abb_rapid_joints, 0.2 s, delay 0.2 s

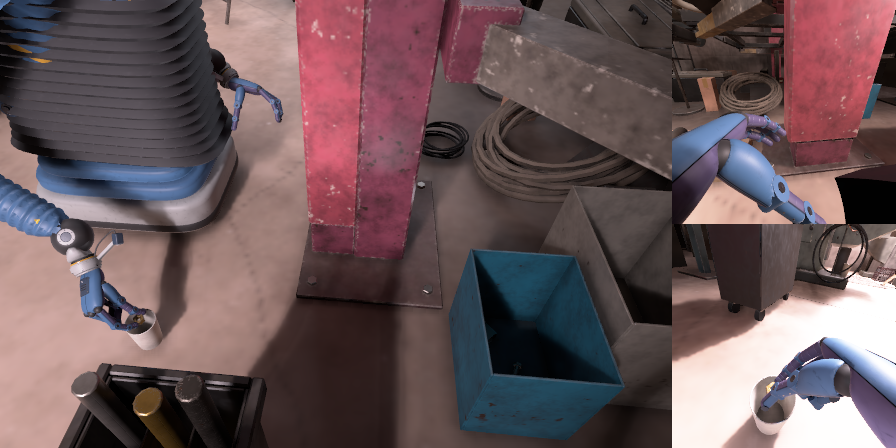R joints -31 12 18 116 -31 -35 129, 216 -560 104, 56 3 -83, 2 -100 -2, 10, tips 17 23 144, 15 59 141, 7 37 68, -9 36 58. L joints -10 23 -24 134 -9 -28 64, 391 49 266, 27 -67 -69, -96 -22 -16, 116, tips 15 27 139, 23 -111 142, 6 -111 142, -11 -112 137. Torso joints 29. Camera 744 -1084 1011, -6 70 -72, 100 9 0
T_ROB_R: MoveAbsJ [-30.9,12.0,18.1,116.1,-31.3,-34.8,129.1], vmax, fine, tool0;
T_ROB_R: g_MoveTo 10.3;
T_ROB_R: Set_thumb [16.8,22.7,144.5];
T_ROB_R: Set_index [15.0,58.8,141.3];
T_ROB_R: Set_middle [6.8,37.1,67.7];
T_ROB_R: Set_ring [-8.7,35.9,58.0];
T_ROB_L: MoveAbsJ [-10.0,22.9,-23.7,133.5,-8.5,-27.6,64.1], vmax, fine, tool0;
T_ROB_L: g_MoveTo 116.2;
T_ROB_L: Set_thumb [15.1,26.8,138.8];
T_ROB_L: Set_index [23.0,-110.9,142.2];
T_ROB_L: Set_middle [6.0,-110.8,142.1];
T_ROB_L: Set_ring [-10.5,-111.5,137.5];
Set_torso [29.0];

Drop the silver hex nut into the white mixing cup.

T_ROB_R: MoveAbsJ [-31.7,13.3,16.9,116.1,-33.6,-36.1,132.3], vmax, fine, tool0;
T_ROB_R: g_MoveTo 0.0;
T_ROB_R: Set_thumb [15.8,29.4,144.6];
T_ROB_R: Set_index [15.7,52.4,139.2];
T_ROB_R: Set_middle [6.6,36.7,66.5];
T_ROB_R: Set_ring [-8.7,36.0,58.0];
